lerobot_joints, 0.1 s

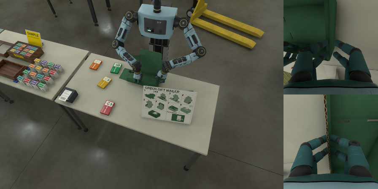R joints 42 23 -67 89 47 -88 -117, 438 -77 849, 0 1 -100, -99 11 0, 0, tips 19 -9 127, 19 4 126, -19 5 126, -19 -7 127. L joints 40 46 -64 108 65 -76 -42, 404 123 892, -2 -27 -96, 8 96 -27, 12, tips 18 14 131, 19 -14 131, -19 -14 131, -19 14 131. Torso joints 794. Base. Camera 1423 316 2190, -52 -20 -83, -29 96 -4
{"right_j1.pos": 42.3, "right_j2.pos": 23.4, "right_j3.pos": -67.3, "right_j4.pos": 88.9, "right_j5.pos": 47.2, "right_j6.pos": -88.2, "right_j7.pos": -116.8, "right_grip.pos": 0, "right_thumb_x.pos": 18.5, "right_thumb_y.pos": -8.5, "right_thumb_z.pos": 126.8, "right_index_x.pos": 18.6, "right_index_y.pos": 4.2, "right_index_z.pos": 126.2, "right_middle_x.pos": -18.6, "right_middle_y.pos": 5.1, "right_middle_z.pos": 126.4, "right_ring_x.pos": -18.6, "right_ring_y.pos": -7.4, "right_ring_z.pos": 127.2, "left_j1.pos": 40.1, "left_j2.pos": 45.8, "left_j3.pos": -63.6, "left_j4.pos": 107.8, "left_j5.pos": 65.4, "left_j6.pos": -76.5, "left_j7.pos": -41.5, "left_grip.pos": 11, "left_thumb_x.pos": 18.4, "left_thumb_y.pos": 14.3, "left_thumb_z.pos": 130.8, "left_index_x.pos": 18.6, "left_index_y.pos": -14.2, "left_index_z.pos": 130.7, "left_middle_x.pos": -18.6, "left_middle_y.pos": -14.3, "left_middle_z.pos": 130.7, "left_ring_x.pos": -18.6, "left_ring_y.pos": 14.2, "left_ring_z.pos": 130.8, "t1.pos": 793.6, "forward.pos": 0.0, "left.pos": 0.0, "turn_left.pos": 0.0}

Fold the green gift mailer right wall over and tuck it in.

{"right_j1.pos": 42.0, "right_j2.pos": 22.8, "right_j3.pos": -67.7, "right_j4.pos": 87.3, "right_j5.pos": 47.0, "right_j6.pos": -87.4, "right_j7.pos": -117.3, "right_grip.pos": 0, "right_thumb_x.pos": 18.6, "right_thumb_y.pos": 6.7, "right_thumb_z.pos": 119.4, "right_index_x.pos": 18.6, "right_index_y.pos": -17.2, "right_index_z.pos": 111.9, "right_middle_x.pos": -18.6, "right_middle_y.pos": -16.6, "right_middle_z.pos": 112.5, "right_ring_x.pos": -18.6, "right_ring_y.pos": 18.0, "right_ring_z.pos": 110.9, "left_j1.pos": 39.7, "left_j2.pos": 45.0, "left_j3.pos": -64.2, "left_j4.pos": 106.0, "left_j5.pos": 64.8, "left_j6.pos": -75.8, "left_j7.pos": -42.3, "left_grip.pos": 11, "left_thumb_x.pos": 18.4, "left_thumb_y.pos": 14.5, "left_thumb_z.pos": 130.5, "left_index_x.pos": 18.6, "left_index_y.pos": -14.4, "left_index_z.pos": 131.1, "left_middle_x.pos": -18.6, "left_middle_y.pos": -14.5, "left_middle_z.pos": 131.1, "left_ring_x.pos": -18.6, "left_ring_y.pos": 14.5, "left_ring_z.pos": 130.9, "t1.pos": 792.4, "forward.pos": 0.1, "left.pos": -0.1, "turn_left.pos": 0.0}
